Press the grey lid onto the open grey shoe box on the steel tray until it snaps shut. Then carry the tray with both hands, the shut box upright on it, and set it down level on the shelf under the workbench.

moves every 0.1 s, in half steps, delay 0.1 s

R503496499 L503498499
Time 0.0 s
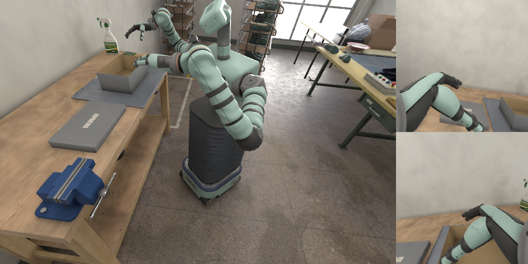C542 R417577526466556424409499540080t513490603i518589604m503590605e472605600 L465563404458553574591523534081t513510603i518411604m503411605e551602361

R503504499 L501506498e514492494
R501520498e508510502 L499522497e531488485
R499532497e512520502 L501534498e533494481
R501532498e509526500 L503532499e526500482
R504518502e511518501 L506516501e517496489
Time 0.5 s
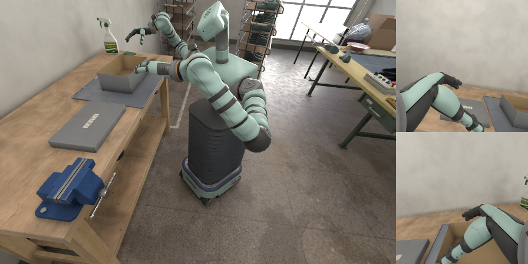C542 R417583525466556425409499541080t513490603i518589604m503590605e474607601 L465570404458553574591523535081t513510603i518411604m503411605e556601358

R506500506e512502504 L509498505e514488496
L509490505
hold
R504498500
hold
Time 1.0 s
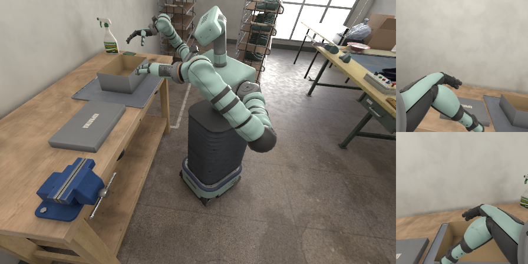C542 R418584526466556424409499541080t513490603i518589604m503590605e476609601 L466570404458553574591524534081t513510603i518411604m503411605e560599357

R497500494499500497500m500499500 L496502498505500498500t500497501i500503501m500504500
R483504482495498488500t500501500i500499500 L491512500520502497500t500495501i500505501m500505500
R468512467489498478500 L482526500538502493500m500505500
R449518448483496468500 L470540497558502488500t500495500i500505500m500505500
R441518437476496460500 L462546495573504487500t500494501i500503501m500502500
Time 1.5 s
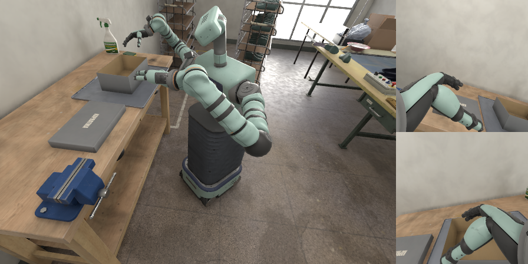C542 R412586520474555420409513539080t513491603i518588604m503589605e472607600 L462574404461537584592512537077t513506604i518416605m503415605e558604357

R449506439465498459500 L466532491577506487500t500499500i500501500
R461492445456498459500 L474514489578506490500t499500500m500501500
R471482453449500459500 L479504489577506491500t500501500
R474476459445502459500 L482498486577508491500
R478470465441502457500 L483492477578510490500
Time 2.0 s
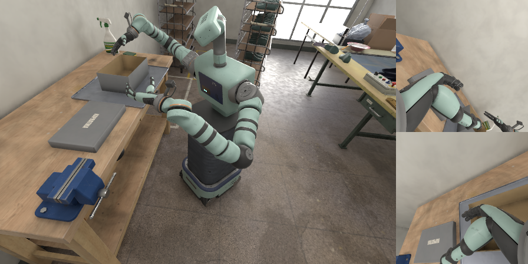C542 R400585504493526404423560521080t513491603i518588604m503589605e458601592 L453579401468473591593475526073t513503605i518418605m503418605e550627362

R481466472437502457500 L484488471577512491500i500501500
R480466478437504457500e485520490 L485486469577512491500
R480468482438504455500e487520491 L486486467575512490500
R480468487436504454500e488528493 L487486466574514492500
R478470490436506454500 L486488463574516494500
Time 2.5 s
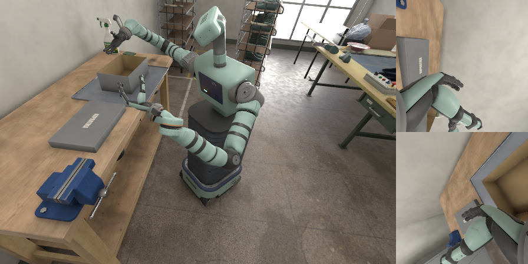C542 R393576497490470405456587477080t513491603i518588604m503589605e453606589 L448575392471420553591459488072t513503605i518419605m503418605e543643371

R474476493437504453500 L484492462572516493500
R474482493439502449500 L484498462571516490500
R472484492441502448500 L483500464569518489500
R471488491441502448500 L483502464568520491500
R469496490443502445500 L482508466569520489500
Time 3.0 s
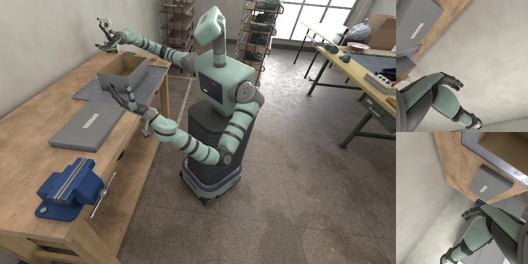C542 R383569496462432437494570429080t513491603i518588604m503589605e449615585 L442574379467406496582473449072t513503605i518419605m503418605e537650379

R465504488446500444500 L480516469569520489500
R465508486447500442500 L479518471569522489500
R464512483450498441500 L476522473570524488500
R465520477453496439500 L476528478570524488500
R465526472454496437500 L474534484570524488500
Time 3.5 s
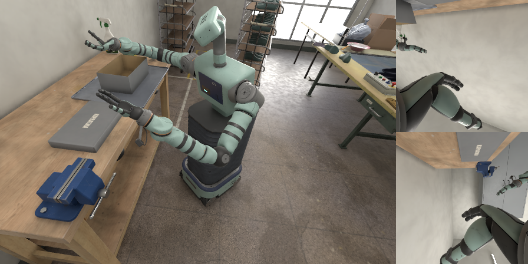C542 R371572493424441471521520404080t513491603i518588604m503589605e445618581 L435580369451431448567509426072t513503605i518419605m503418605e535650380

R465532468455494435500 L473538488571524486500
R465538463458492434500 L472540489572524484500
R470542459465492434500 L470544497572524484500
R474546455468492433500 L469548504575524483500
R478550452470490434500 L471548507575524483500
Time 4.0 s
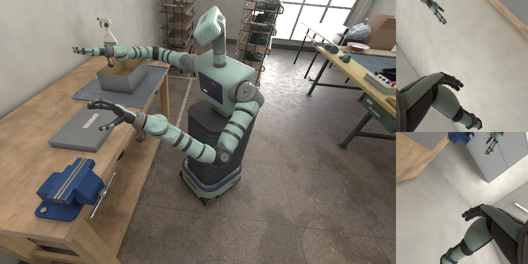C542 R360586483402489481521466408080t513491603i518588604m503589605e438613574 L425595366429485431554551433072t513503605i518419605m503418605e534646377

R482554449473488436500 L471548512573524482500
R488554446479490437500 L470548518573522482500
R496554444485490440500 L472548523574520481500
R500556445486490441500 L473548524574520481500
R501556446489492440500 L473546524574520481500
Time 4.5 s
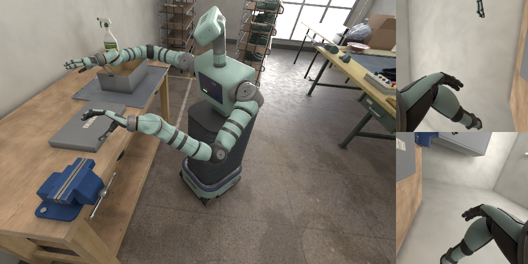C542 R355604467414541470499439420080t513491603i518588604m503589605e431607564 L415611372420541457556578470072t513503605i518419605m503418605e530643378

R510552451494496443500 L475542525574518481500
R515550458499498447500 L480536525575516479500
R517548464502500449500 L481536524577514480500
R517544468507504449500 L480534521577512480500
R518540480510508451500 L484530512577508480500
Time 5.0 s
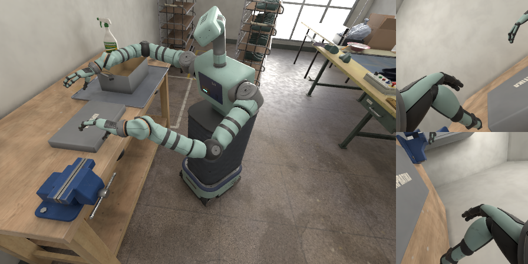C542 R357620455446578467468445423080t513491603i518588604m503589605e425600553 L408625380428569512570570517072t513503605i518419605m503418605e525638379

R518534492513514455500 L486524504576506482500
R514528503516520457500 L488522496575504483500
R509524514520524458500 L491520486576500484500
R503518524523530460500 L493520476576498484500
R498510533524532463500 L493516467571496486500
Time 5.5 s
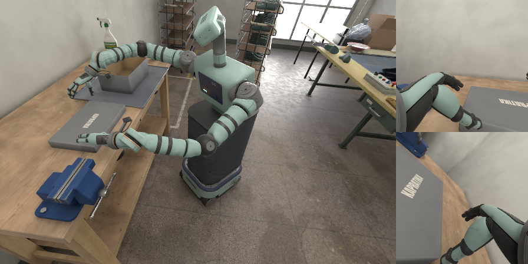C542 R361631456480597487437477426080t513491603i518588604m503589605e422597544 L404632381441552562580528553072t513503605i518419605m503418605e519635382

R497506530520526472500 L496510473558496490500
R499504522514518482500 L500506482538496493500
R501500512507510490500 L502502492518496496500
R503496504
L506494501
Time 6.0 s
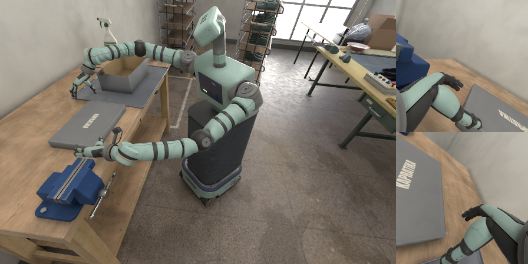C542 R361633463499600501422500437080t513491603i518588604m503589605e421595538 L402634376442529576580499561072t513503605i518419605m503418605e514631385

hold
hold
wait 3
R504494500 L508492502
R506492501 L510492503
hold
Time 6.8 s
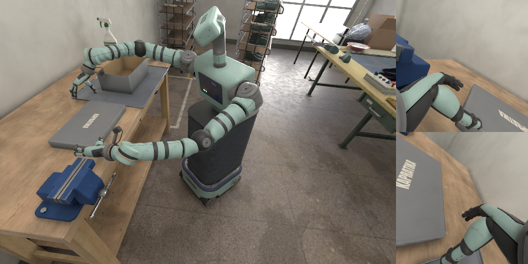C542 R361633463499600502422500437080t513491603i518588604m503589605e421595538 L403634376442530576579500561072t513503605i518419605m503418605e515632385

L506496501
hold
hold
R503496499
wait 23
R509512496502500501500t500508501i500493501m500496500 L503512504t500497500i500503500m500504500
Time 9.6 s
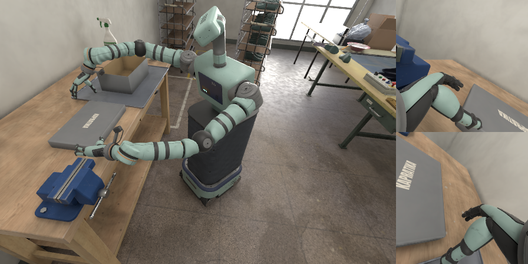C542 R361633463499600501422500437080t513491603i518588604m503589605e421594538 L403634376442530576579500561072t513503605i518419605m503418605e515632385

R513528493t500514501i500487501m500491500 L500528509t500492500i500509500m500510500
R512538490t500515501i500485501m500488500 L497538510t500489500i500511500m500512500
R516542488t500513500i500488500m500488500 L496540512500502500500t500490500i500511500m500512500
R516534486501500503500t500512500i500488500m500488500 L495532513t500491500i500511500m500512500
R516522486t500512500i500489500m500488500 L496520516t500491500i500512500m500512500
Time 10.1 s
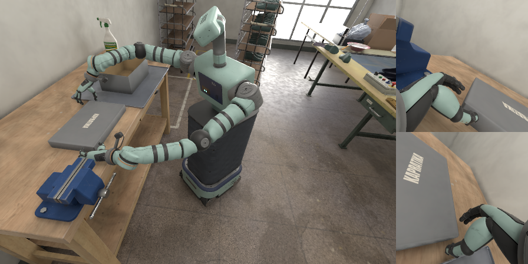C542 R363642460499600502422500437054t513507604i518572605m503576605e421598538 L401643378443530577580500560049t513492605i518431606m504431605e513634388

R516508488t500507500i500495500m500488500 L498510512t500491500i500512500m500512500
R512502490t500499500i500495500m500495500 L498504512t500491500i500506500m500505500
R509500491i501500500m500495500 L499500511500500500500t500501500i500502500m500501500
Rt504504500i501497500m500501500 Lt500496499i500505499m500501499
Rt505512499i501495499m500499499 Lt500494499i500506499m500502499
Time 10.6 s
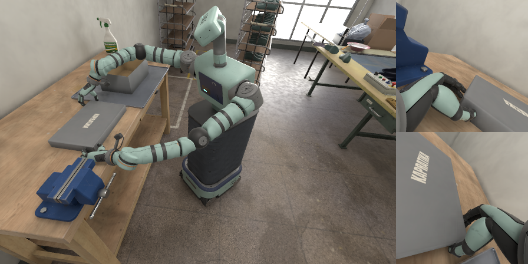C542 R366645458498600503422500437043t509509604i517566606m503564605e421599537 L400646380442529576580500560037t513488605i518438606m504440606e511633391

Rt506516498i500493499m500499499
hold
Rt506514499i500493499
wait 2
R504484497 L502486513
R501468503 L500468518
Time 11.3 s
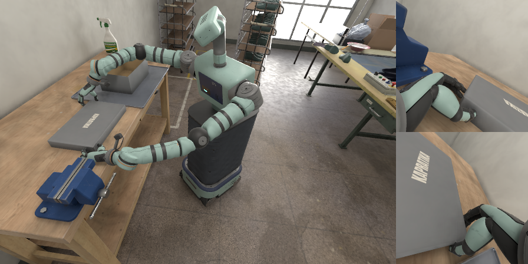C542 R365645458498600503422500437040t509511604i517566605m504563604e421599537 L400646380442530576580500560037t513488605i518438606m503440605e511633391

R497444514 L496444529500500500500
R492424528e505468507 L495426543
R487420541500498500500 L492420557499498502500
R484422551500496500500t508513499 L489422567
R481428558498496499500 L486428577500500500500
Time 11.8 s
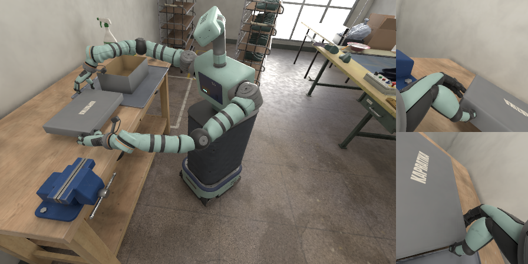C542 R362629467497600503423500437040t509511604i517566605m504563604e422593541 L397630389441530575578500562037t512488605i518438606m503440605e512633388

R479434564 L484434580502498501500
R482440568500496500500 L486440586
R485444571 L489444589500500500500t502494499i500507498
R489448576 L491448593
R492452578500498500500 L495452595499500502500e475480525
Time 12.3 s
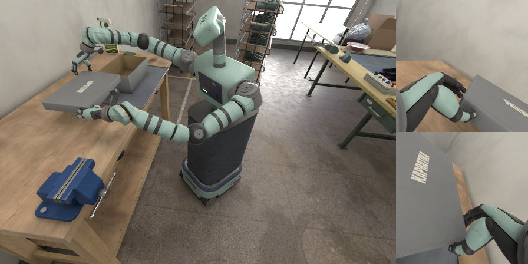C542 R356614486497600503424500435040t509511604i517566605m504563604e426588549 L393614409439530574577499564037t512488604i518438606m503440605e508628391

R493456580 L496456597e476476523
R495460581 L496462597502500501500e474478531
R500464584 L499464599e475478534
R506468587 L503468601e476476532
R509474589 L507476601e477484538
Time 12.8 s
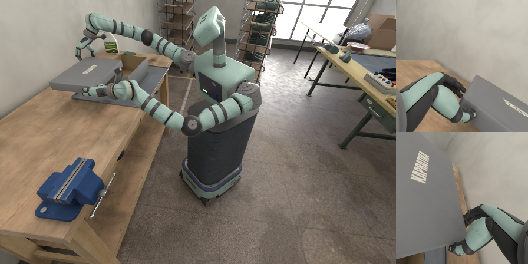C542 R353604510497600503425500434040t509511604i517566605m504563604e431585558 L392605434438530573576500565037t512488604i518438605m503440605e503623397

R514478589 L510480600
R518480589t509513499i500492499 L513482602e480486542
R521484588 L516486602500504500500e481480535
R529490586498502499500 L519492596500506500500e484492539
R534498584 L522498594e487504545
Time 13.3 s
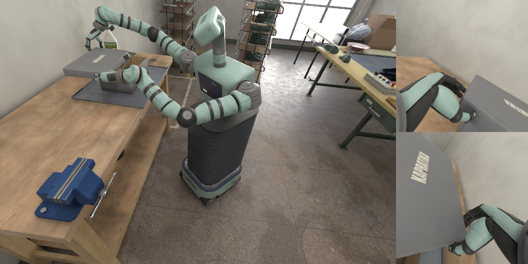C542 R357600536497600503425500434040t509511604i516566605m504563604e439582569 L394601459439530573577500564037t512488604i518438605m503440605e498619406

R539498584500504500500 L527500594502506501500e488496539
R542500583500504500500 L530502593e489478526
R546506579500504500500 L532508588500506500500e491472518
R551512575498506499500 L535514582500508500500e492472516
R551514570499506497500 L538516577500508500500e492472516
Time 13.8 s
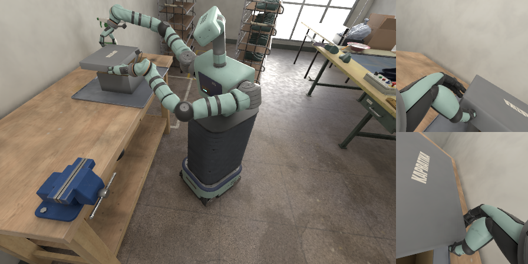C542 R367603560497600503422500437040t509511604i516565605m504563604e454577581 L402603482442530575579500561037t512488604i518438605m503440605e495617414

R550514563501504498500 L536516572500506500500e491472518
R539510546500504500500 L525512554500506500500e493478517
R526504528 L519506537e494484515
R513498509 L511502522e496490512
hold
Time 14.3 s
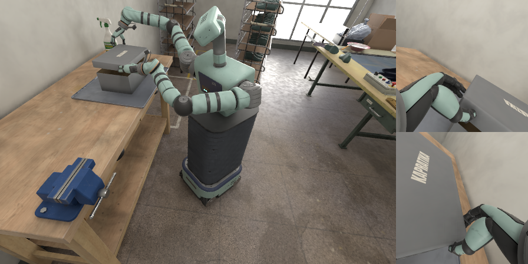C542 R377607574498600503420500440040t509511604i516565605m504563604e466575587 L409607495444530577581500559037t512488604i518438605m503440605e494611416

hold
hold
hold
R506492492505500507500 L504518509508502506500e503516504
R506490489510500512500e511502506 L505538507512500511500e504532500
R506502489507498508500 L505538507509502509500e504528502
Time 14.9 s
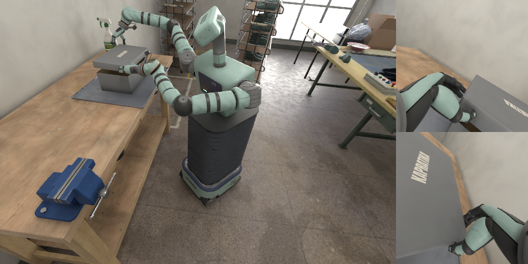C542 R377606574496600505420500440040t509511604i516565605m504563604e468575587 L408609495444527578581500559037t512488604i518438605m503440605e494613416

R504516493 L502530508
R503518495500500500500 L502522508
R503514495 L502514510
R500506500 L500506513e497496514
R498500504 L498502517e493484517
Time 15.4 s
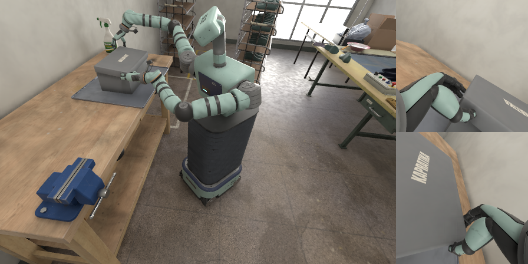C542 R376610574493599509421500439040t509511604i516565605m504563604e469576588 L408617495443522579581501559037t512488604i518438605m503440605e495619415

R496498503 L497498519e492480519
R496500503498500499500 L496496516e492476516
R497502501496500498500 L499494515499502497500e492472514
R498508499495500497500 L500494513496502495500e492470514
R501510498496500495500 L501494512496502495500e492468514
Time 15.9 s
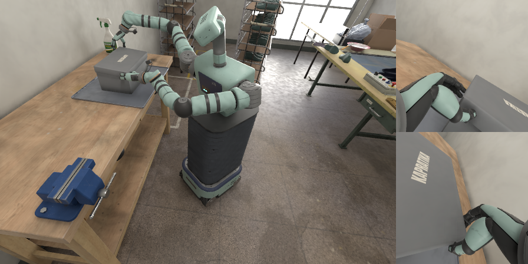C542 R375612576494599508421500439040t509511604i516565605m504563604e467576588 L407618497443523579581501559037t512488604i518438605m503440605e494614417

R501512498496500495500 L501494512497502494500e494468515
R499514497494500494500 L501494512497502494500e496470516
R502512496496500495500 L502496510496502495500e497474514
R503510495 L502502508e497486510
R505506491498500499500 L503506506e498496508
